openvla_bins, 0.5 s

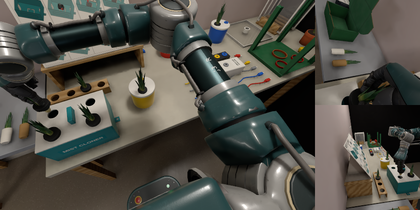R -378 -15 425, 0 54 84, -93 -32 20, 14, tips 15 32 124, 24 61 125, 6 60 125, -10 41 60, -21 40 54. Base. Head -22 57. Camera 556, 0 -54 -84

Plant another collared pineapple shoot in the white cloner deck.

128 135 135 128 128 128 1 128 128 128 128 128 128 128 128 128 128 128 128 128 128 128 128 128 128 128 128
